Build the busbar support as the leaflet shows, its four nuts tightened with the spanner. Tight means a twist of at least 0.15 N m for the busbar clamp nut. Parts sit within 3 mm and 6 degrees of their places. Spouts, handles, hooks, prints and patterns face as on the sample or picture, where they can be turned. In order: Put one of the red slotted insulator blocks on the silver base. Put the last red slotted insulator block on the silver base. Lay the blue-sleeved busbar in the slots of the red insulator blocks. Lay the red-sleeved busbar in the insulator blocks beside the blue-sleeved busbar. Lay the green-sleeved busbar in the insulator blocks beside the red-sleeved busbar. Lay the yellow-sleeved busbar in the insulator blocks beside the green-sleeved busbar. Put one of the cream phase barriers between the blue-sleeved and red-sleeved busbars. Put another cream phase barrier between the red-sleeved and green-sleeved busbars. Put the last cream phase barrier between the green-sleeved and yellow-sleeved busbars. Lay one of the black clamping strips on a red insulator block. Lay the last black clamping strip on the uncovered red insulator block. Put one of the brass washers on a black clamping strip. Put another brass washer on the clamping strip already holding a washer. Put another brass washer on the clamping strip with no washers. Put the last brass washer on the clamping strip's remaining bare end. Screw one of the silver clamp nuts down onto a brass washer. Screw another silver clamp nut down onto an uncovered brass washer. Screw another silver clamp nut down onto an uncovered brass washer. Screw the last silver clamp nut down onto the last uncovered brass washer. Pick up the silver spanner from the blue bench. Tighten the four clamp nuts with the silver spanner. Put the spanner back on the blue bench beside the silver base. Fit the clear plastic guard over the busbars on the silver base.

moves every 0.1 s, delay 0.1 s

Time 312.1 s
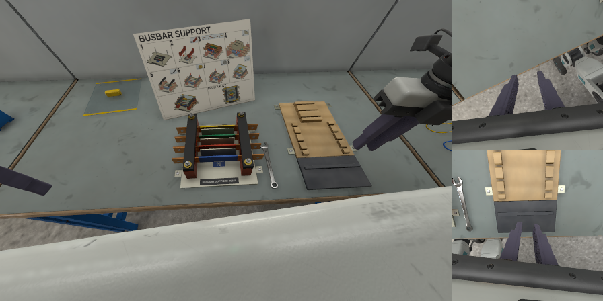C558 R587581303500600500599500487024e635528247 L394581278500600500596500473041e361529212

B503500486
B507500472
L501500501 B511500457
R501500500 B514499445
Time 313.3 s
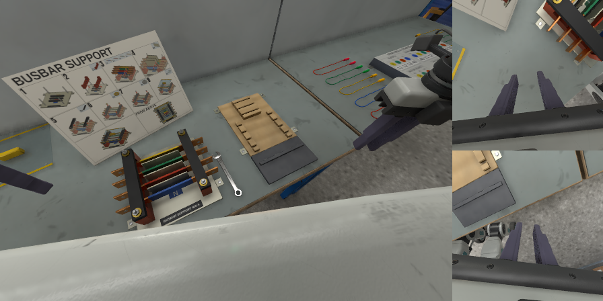C558 R587581303500600500599500487024e635528247 L394581279500600500596500473041e361528213

R499500500 L499500499 B503500486
L499500498
hold
hold
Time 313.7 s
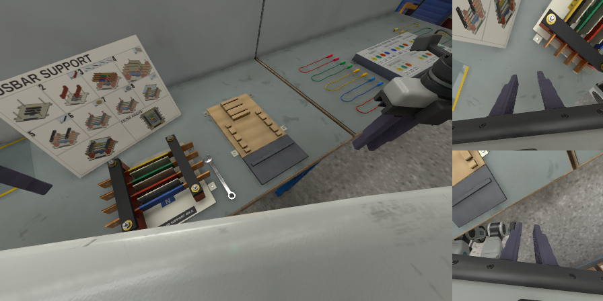C558 R587581303500600500599500487024e635528247 L394581278500600500596500473041e361529213

R500500501
hold
hold
L492502499499501501495
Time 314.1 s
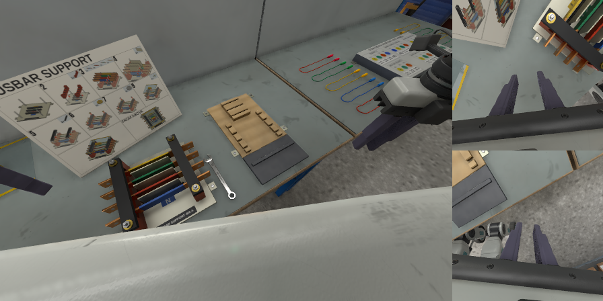C558 R587581303500600500599500487024e635528247 L394581278500600500596500473041e361529212

L482504497499503501500
L467508495498506502500
L453511494497509504500
L445513494496511505500
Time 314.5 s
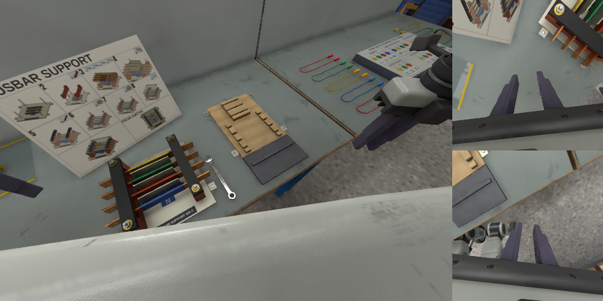C558 R587581303500600500599500487024e635528247 L385583277498600498595501468036e362531209

L442514495496511505500
L440514497495511505500
L440514499495512505500
L440514503495512505500
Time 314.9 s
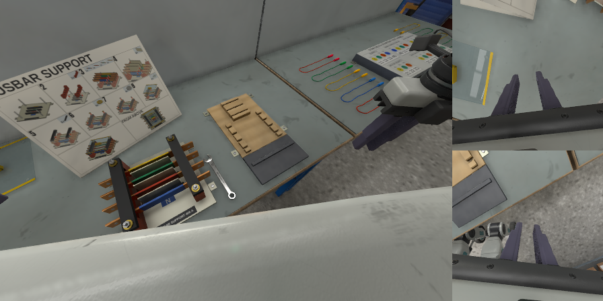C558 R587581303500600500599500487024e635528247 L360589275491599492588504453036e362534206

L440514506495511505500
L441514512495511505500
L443514518495512504500
L447513527495512504500
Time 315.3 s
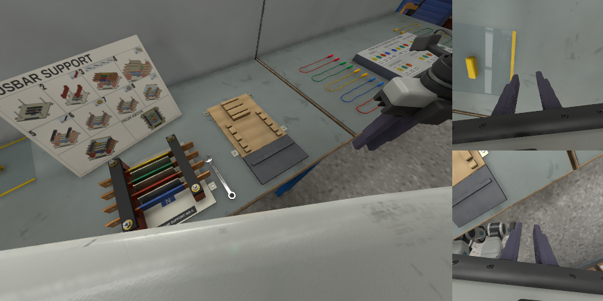C558 R587581303500600500599500487024e635528247 L334596278484598487579504438036e361529214

L453513534494511505500
L464513538495510504500
L474513540496509504500
L483510534497508503500
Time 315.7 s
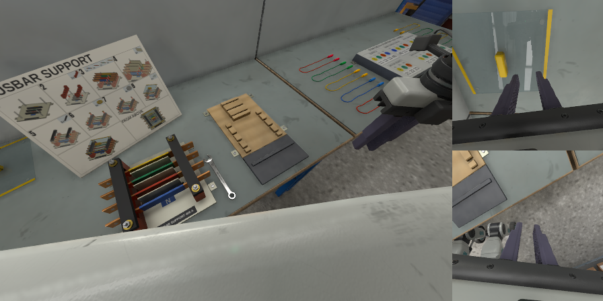C558 R587581303500600500599500487024e635528247 L314602291478596481567501426036e364524239

L490507526498506502500
L495504515499503502500
hold
L499500502
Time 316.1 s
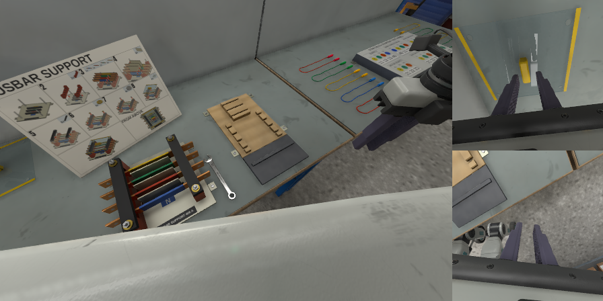C558 R587581303500600500599500487024e635528247 L309605301474594479561499421036e371528257

hold
hold
L499505501
L498509500500501500500
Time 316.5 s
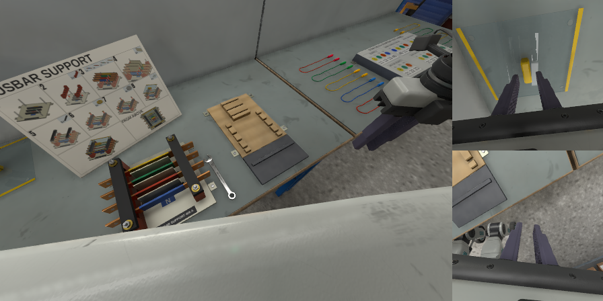C558 R587581303500600500599500487024e635528247 L309605302473594479561500421036e371528257

L499512501
L500513500
L501513500
L500510500
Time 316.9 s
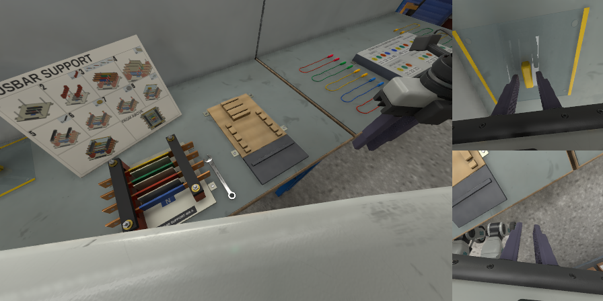C558 R587581303500600500599500487024e635528247 L308610302473594479560500420036e372531259

L500505500
hold
L500500500500500500464
hold
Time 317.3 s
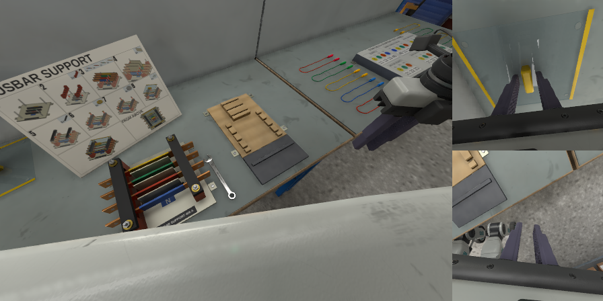C558 R587581303500600500599500487024e635528247 L309613303473594479560500420036e373532259

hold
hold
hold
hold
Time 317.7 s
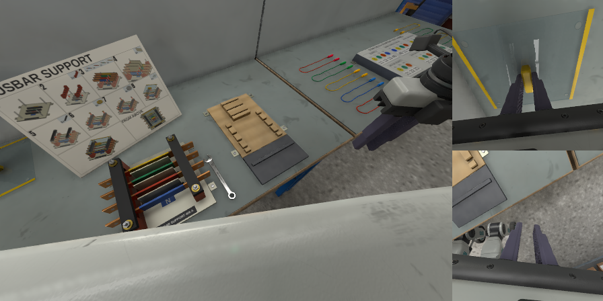C558 R587581303500600500599500487024e635528247 L308613302473594479560500420017e373532259

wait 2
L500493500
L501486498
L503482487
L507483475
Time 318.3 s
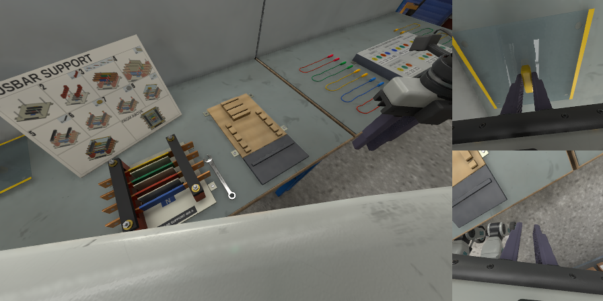C558 R587581303500600500599500487024e635528247 L309609301472594479560500420018e372530258

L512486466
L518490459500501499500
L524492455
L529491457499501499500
